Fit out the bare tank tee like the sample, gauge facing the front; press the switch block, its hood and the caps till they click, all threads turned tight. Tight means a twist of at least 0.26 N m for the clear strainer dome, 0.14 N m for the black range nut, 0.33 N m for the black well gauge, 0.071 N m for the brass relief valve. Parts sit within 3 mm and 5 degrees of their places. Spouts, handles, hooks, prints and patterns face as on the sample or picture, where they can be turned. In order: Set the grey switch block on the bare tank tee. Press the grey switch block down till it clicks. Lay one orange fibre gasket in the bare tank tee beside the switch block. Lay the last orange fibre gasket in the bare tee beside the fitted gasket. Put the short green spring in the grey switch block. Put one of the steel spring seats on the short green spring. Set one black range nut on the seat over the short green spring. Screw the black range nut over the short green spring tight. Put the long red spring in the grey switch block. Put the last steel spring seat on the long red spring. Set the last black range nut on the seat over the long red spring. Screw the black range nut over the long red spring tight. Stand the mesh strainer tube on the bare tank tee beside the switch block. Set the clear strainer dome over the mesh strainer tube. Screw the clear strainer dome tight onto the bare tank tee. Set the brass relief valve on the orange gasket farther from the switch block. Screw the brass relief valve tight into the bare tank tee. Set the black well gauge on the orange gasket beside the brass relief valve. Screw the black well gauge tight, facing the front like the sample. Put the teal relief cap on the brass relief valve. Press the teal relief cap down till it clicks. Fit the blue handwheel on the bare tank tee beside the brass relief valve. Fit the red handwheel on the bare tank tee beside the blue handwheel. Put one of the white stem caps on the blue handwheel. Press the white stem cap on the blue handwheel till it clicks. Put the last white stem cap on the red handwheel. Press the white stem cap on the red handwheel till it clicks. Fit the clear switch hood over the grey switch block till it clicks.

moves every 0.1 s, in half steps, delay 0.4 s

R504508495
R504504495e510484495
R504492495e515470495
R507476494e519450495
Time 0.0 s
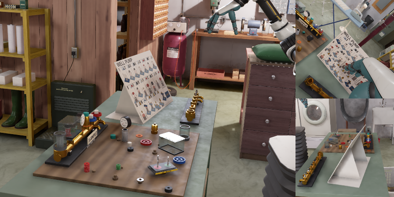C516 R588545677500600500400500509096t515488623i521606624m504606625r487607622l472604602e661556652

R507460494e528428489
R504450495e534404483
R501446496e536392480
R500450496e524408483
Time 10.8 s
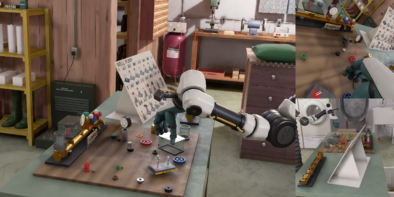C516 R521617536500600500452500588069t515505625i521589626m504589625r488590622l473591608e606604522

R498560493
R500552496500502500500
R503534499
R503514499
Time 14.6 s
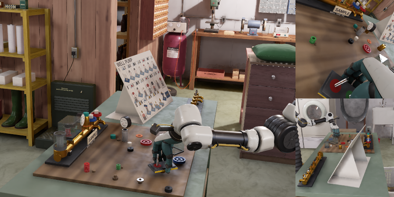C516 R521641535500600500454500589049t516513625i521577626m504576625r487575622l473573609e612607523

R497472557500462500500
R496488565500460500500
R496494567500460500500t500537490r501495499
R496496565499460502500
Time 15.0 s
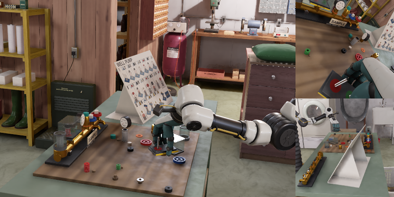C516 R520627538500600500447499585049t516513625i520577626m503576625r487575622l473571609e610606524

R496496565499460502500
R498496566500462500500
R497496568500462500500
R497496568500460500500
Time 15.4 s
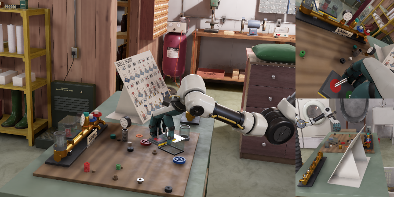C516 R519624550500600500428500569049t516513625i520577626m503576625r487575622l473571609e612608540

R496496567499460502500
R496494567499460502500
R496496565500462500500t499537490m501487497
R496496565500460500500
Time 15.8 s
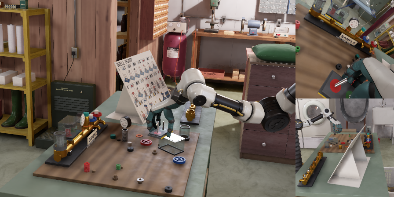C516 R518624565500600500410500544049t516513625i520577626m503576625r488575622l473571609e616604561

R496496565500460500500
R496494565499462502500
R494494564499462502500
R497496559499466502500
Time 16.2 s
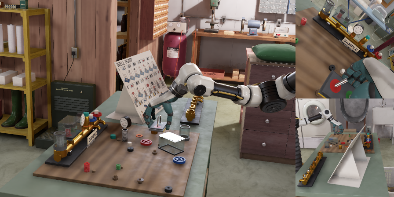C516 R517623579500600500401500517049t516512625i520577625m504576626r488575622l473571609e620594581

R496496548499472502500
R499498530500482500500
hold
hold
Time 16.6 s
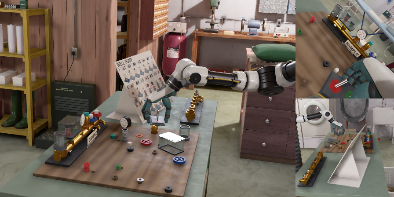C516 R516622593500600500401500490049t515512625i520576625m504576626r488576622l473571609e621582593

hold
hold
hold
R501500498
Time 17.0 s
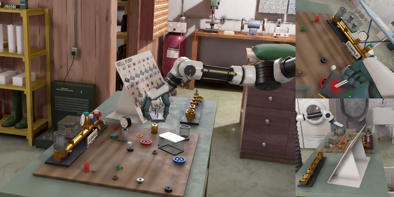C516 R515622598500600499402500479049t515512625i520576625m504576626r488576622l473571609e619577595

B500498496
B502491485
B504481470
B505471455
B505464443
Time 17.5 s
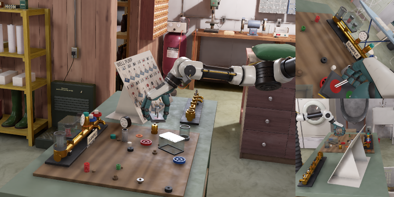C516 R515622598500600499402500479049t515512625i520576625m504576626r488576622l473571609e619578595

B506459435
B506457432
R505494493 B506457432
B506460437
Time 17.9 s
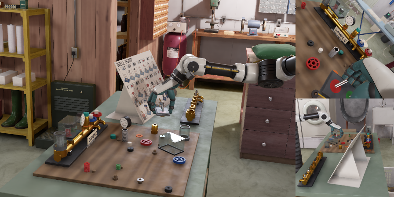C516 R522621617500600500401500487049t515512625i520576625m504576626r488576622l473571609e624578605

B505466445
B504474457
B503482471
B501492488
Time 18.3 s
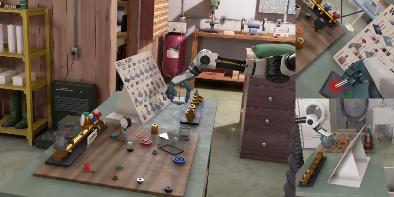C516 R546622669500600499401500510049t515512625i520576625m504576626r488576622l473571609e641578630

hold
hold
hold
hold
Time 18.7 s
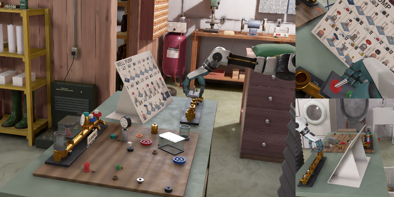C516 R563622691499600499402500522049t515512625i520576625m504576626r488576622l473571609e656577644

hold
hold
hold
hold
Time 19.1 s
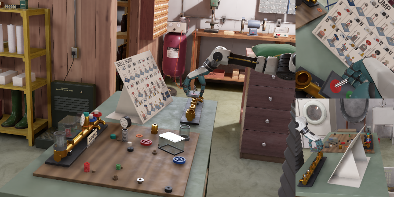C516 R563621689499600500402500522049t515512625i520576625m504576626r488576622l473571609e656578644

R497510492500496500500t502538490m501487496r500495499
R495522492502492501500
R495530492503490499500
R498526495
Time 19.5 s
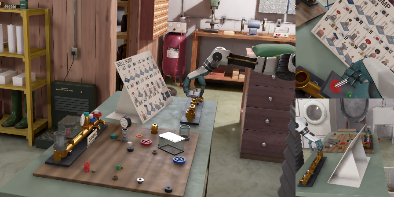C516 R563622691499600499402500522049t515512625i520576625m504576626r488576622l473571609e656578644

R499516497500496500500
R501506498
hold
hold
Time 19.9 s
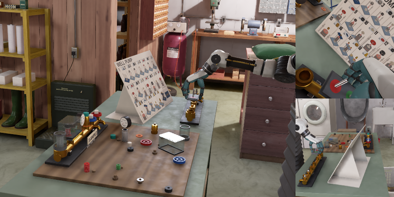C516 R562626689500600500401500517049t515512625i520576625m504576626r487576622l473571609e654580643

R501502496
R501506498
R500508500
R500508500
R501510498
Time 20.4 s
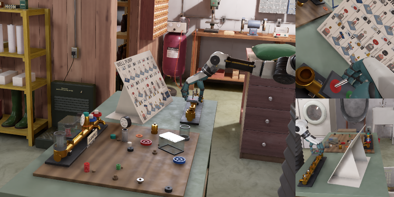C516 R562628689500600500401500516049t515512625i520576625m504576626r487576622l473571609e653581642

R501510498
R501510498
R501510498
R501510496
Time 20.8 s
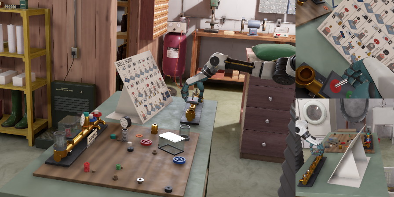C516 R562629690500600500401500516049t515512625i520576625m504576626r487576622l473571609e652582641

R501510496
R501508496
hold
hold
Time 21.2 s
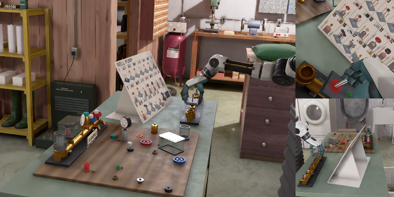C516 R562631690500600500401500516049t515512625i520576625m504576626r487576622l473571609e651583640

R501500496t501529494i500485497m500490497r500497500
Rt500510499i500495499m500497499r500499500
Rt500499500i500501500m500501500r500501500l500501500
R501498498t500497500i500503500m500503500r500503500l500504500
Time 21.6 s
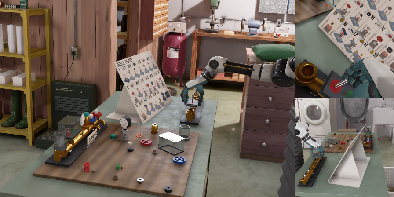C516 R562633690500600500401500516049t515512625i520576625m504576626r487576622l473571609e651583640

R501490498t500495500i500505500m500505500r500505500l500506500
R501480498501500498500t500495500i500508500m500508500r500508500l500512500
R503474497t500498500i500505500m500505500
R505476498t500501500r500503500
R505484498t500503500i500499500l500504500
hold
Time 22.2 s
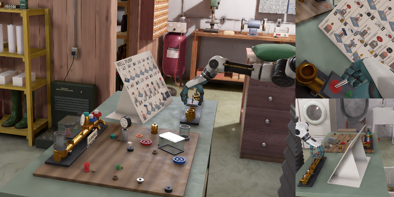C516 R562632690500600500401500516056t515509625i521580625m504579626r487579622l473575609e651583640

hold
hold
Rt500511500i500489500m500488500r501488500l500489500
hold
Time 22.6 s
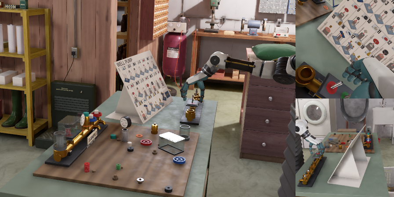C516 R562628690501600500401500516063t515507625i521585625m504584626r487585622l473584609e653581642

Rt500511500i500488500m500487500r500488500l500491499
Rt500510500m500494500l500491499
Rt500508500i501494500m500494500r500494500l500496500
Rt500504500i501495500l500495500
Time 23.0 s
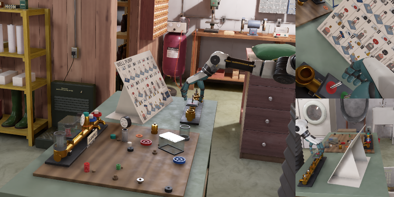C516 R562627690501600500401501516056t515511625i521582626m504582626r487582622l473584610e653581642

Rt500502499i500497499m500498499
Rt501510498i500494499m500496499
R501504498t500501500i500499500m500499500
R501508498i500501500
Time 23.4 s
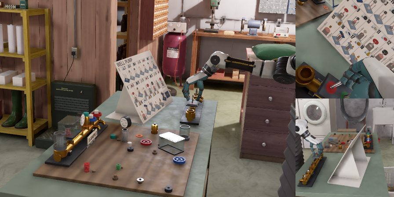C516 R562627690501600500401501516028t515525625i521569626m504568626r487569622l472571609e653581642

R501510498
R501510498i500501500m500501500
R501510498
R501512498
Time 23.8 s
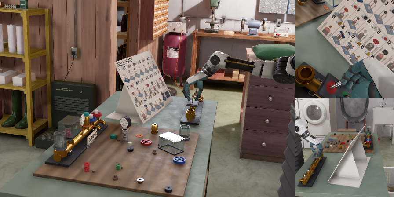C516 R562628690501600500401501516020t515530624i521564625m504565625r488567622l472569609e653581642

R501516498
R501520498
R501526496
R501530496t500501500
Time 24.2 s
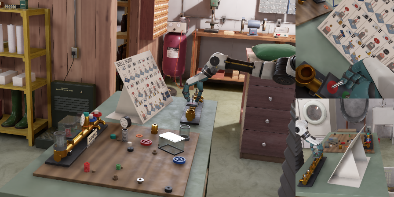C516 R562629690500600500401500516024t515527624i521566625m504566625r488567622l472569609e652582641

R501534496
R501538498
R503540499i500501501
R501544496
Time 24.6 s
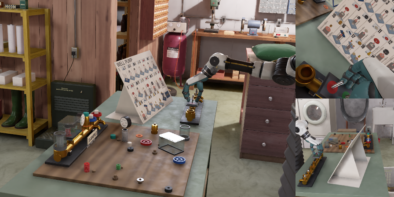C516 R562629690500600501401500516024t515527624i521566625m504566625r488567622l472569609e651582641

R501546496
Ri499502501
hold
R503548497t500503500
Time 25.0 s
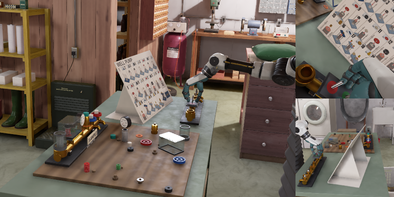C516 R562629690500600501401500516024t515526624i521566625m504566625r488567622l472569609e650582640

Ri500503501
R503546497t501498500i500509501m500506500r500505500l500505500
R503536497i500510501m500507500
R503522497t501497500i500511501m500507500
R503500497t501495501i500512501m500505500
R501476496i500512502m500504501
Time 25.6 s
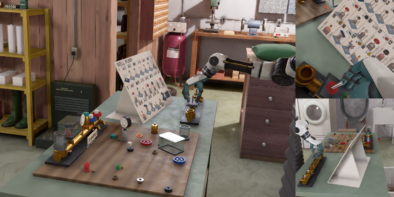C516 R562629690500600501401500515024t515526624i521565625m504566625r488567622l472569609e649583640

R500446496i500511501m500501501
R500426494t500499500i500498500m500498500
R502434494i500494499m500497500
R504452495t500501500
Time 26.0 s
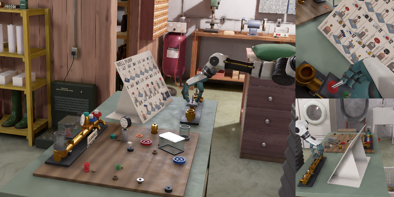C516 R562630690500600500401500515027t515527623i521567624m504572625r488572622l472574609e651582641

R501474498i500496500
hold
Ri500499500
hold
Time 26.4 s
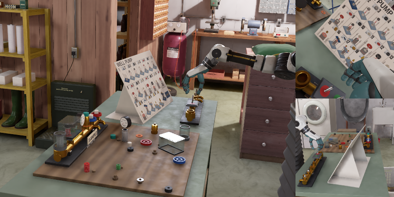C516 R562618690501600500401500516037t515522624i521575626m504573625r488572622l472574609e654576645

hold
hold
hold
Rt500496501i500505501m500496498r500499499
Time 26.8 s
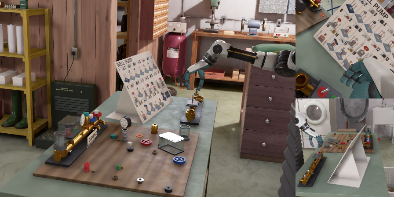C516 R562614690501600500401501516034t516523624i521571626m504572625r488572622l472574609e655574646

Rt499486502i498517502m501483487r500487493l501494499
Rt499474501i496526501m501474469r501473477l504479490
Rt500471498i495526498m502477460r502471458l507465469
Rt500479496i496518496m501490468r502483455l505474458
Rm501499483r501495472l502488464
Rt500496499m500499493l500499481
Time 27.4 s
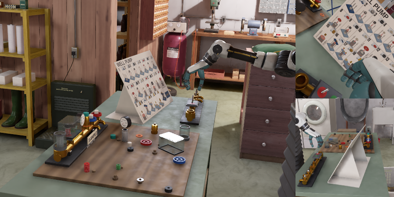C516 R562614690501600500401501516036t515520625i521574626m504569624r488571621l472574609e655574646

Rm500500495r500500498
R498500493500502500500t500510502i500494502r500500496l500501497
R488500476500510500500t500516501i500488502
R475500454500518500500t500515499i500488501
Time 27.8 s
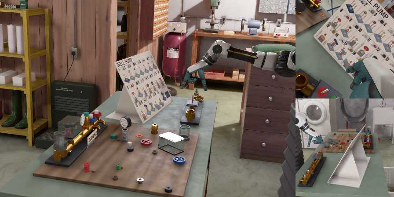C516 R562614690501600500401500516070t515489623i515605624m506544580r490540571l479538567e655574646

R460502433500528500500t500510495i500489497
R448502418500534500500t500509489i500490491
R442502411500538500500t501511484i501487482
R442500411502540501500t501510487i501489485
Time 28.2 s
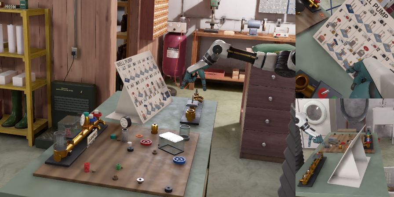C516 R561614688500600500402500518060t515497625i515600626m506544575r490540567l478539560e655575645

R443500414502538501500t500505492i501492491
R445500416500536500500t500503497i500497498
R454502431500530500500t500503499
R466502448502524501500t501506499i501496499m500500498r500501498l501500499
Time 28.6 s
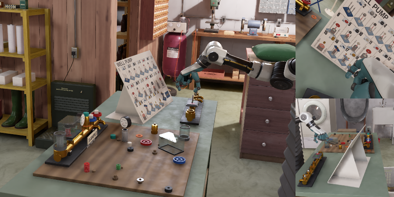C516 R552614673500600500408501539036t516512614i515582616m506544575r490540566l478539560e647588636

R484500470t500501500i500498500m500500499r500501500l501500500
R498500489501504498500t501504500i501494499m500500498r500501498l501500498
R503500499t500498501i500501501m500500501r500500501l500500501
R503502499500500500500
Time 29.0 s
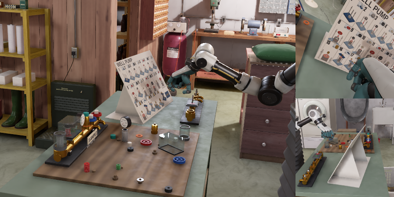C516 R542614659500600499419500559026t516518606i516575607m506544575r490540566l478539560e630599617

Rt500498500
hold
B500500504
R501500498 B502498517
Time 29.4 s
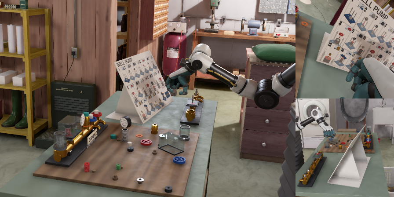C516 R538614654500600500424500565020t517522606i517570607m506544573r490541565l479539559e626600612

B504497535
B506495550
B506494559
B507494564
